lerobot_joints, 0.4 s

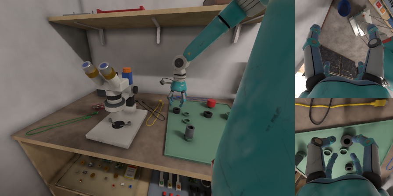R joints 72 95 -117 93 -76 43 -58, 330 -599 75, 1 -2 -100, -47 -88 1, 55, tips 0 -34 123, 34 0 124, 0 34 123, -34 0 123. L joints 99 76 -57 103 -60 116 -16, 374 303 485, -5 0 -100, 28 -96 -2, 126, tips 0 73 123, 73 0 123, 0 -73 123, -73 0 123. Torso joints 534. Base. Head -53 24. Camera 132 -73 342, 55 -73 -41, -80 -61 0
{"right_j1.pos": 72.4, "right_j2.pos": 94.8, "right_j3.pos": -116.6, "right_j4.pos": 93.0, "right_j5.pos": -75.6, "right_j6.pos": 42.6, "right_j7.pos": -58.2, "right_grip.pos": 44, "right_thumb_x.pos": 0.0, "right_thumb_y.pos": -34.3, "right_thumb_z.pos": 123.2, "right_index_x.pos": 34.3, "right_index_y.pos": 0.0, "right_index_z.pos": 123.6, "right_middle_x.pos": 0.0, "right_middle_y.pos": 34.4, "right_middle_z.pos": 123.4, "right_ring_x.pos": -33.8, "right_ring_y.pos": 0.0, "right_ring_z.pos": 123.4, "left_j1.pos": 98.8, "left_j2.pos": 75.6, "left_j3.pos": -56.7, "left_j4.pos": 102.7, "left_j5.pos": -60.0, "left_j6.pos": 115.6, "left_j7.pos": -15.7, "left_grip.pos": 100, "left_thumb_x.pos": 0.0, "left_thumb_y.pos": 72.7, "left_thumb_z.pos": 123.1, "left_index_x.pos": 72.8, "left_index_y.pos": 0.0, "left_index_z.pos": 123.1, "left_middle_x.pos": 0.0, "left_middle_y.pos": -72.8, "left_middle_z.pos": 123.1, "left_ring_x.pos": -72.8, "left_ring_y.pos": 0.0, "left_ring_z.pos": 123.1, "t1.pos": 533.9, "forward.pos": 0.0, "left.pos": 0.0, "turn_left.pos": 0.0, "pan.pos": -52.7, "tilt.pos": 24.1}

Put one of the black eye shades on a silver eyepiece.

{"right_j1.pos": 67.2, "right_j2.pos": 91.3, "right_j3.pos": -115.8, "right_j4.pos": 87.0, "right_j5.pos": -70.0, "right_j6.pos": 39.5, "right_j7.pos": -64.3, "right_grip.pos": 44, "right_thumb_x.pos": 0.0, "right_thumb_y.pos": -34.4, "right_thumb_z.pos": 123.2, "right_index_x.pos": 34.4, "right_index_y.pos": 0.0, "right_index_z.pos": 123.6, "right_middle_x.pos": 0.0, "right_middle_y.pos": 34.4, "right_middle_z.pos": 123.7, "right_ring_x.pos": -33.8, "right_ring_y.pos": 0.0, "right_ring_z.pos": 123.4, "left_j1.pos": 98.9, "left_j2.pos": 75.6, "left_j3.pos": -56.7, "left_j4.pos": 102.6, "left_j5.pos": -60.0, "left_j6.pos": 115.6, "left_j7.pos": -15.7, "left_grip.pos": 100, "left_thumb_x.pos": 0.0, "left_thumb_y.pos": 72.7, "left_thumb_z.pos": 123.1, "left_index_x.pos": 72.8, "left_index_y.pos": 0.0, "left_index_z.pos": 123.1, "left_middle_x.pos": 0.0, "left_middle_y.pos": -72.8, "left_middle_z.pos": 123.1, "left_ring_x.pos": -72.8, "left_ring_y.pos": 0.0, "left_ring_z.pos": 123.1, "t1.pos": 533.9, "forward.pos": 0.1, "left.pos": -0.2, "turn_left.pos": 0.0, "pan.pos": -52.7, "tilt.pos": 24.1}
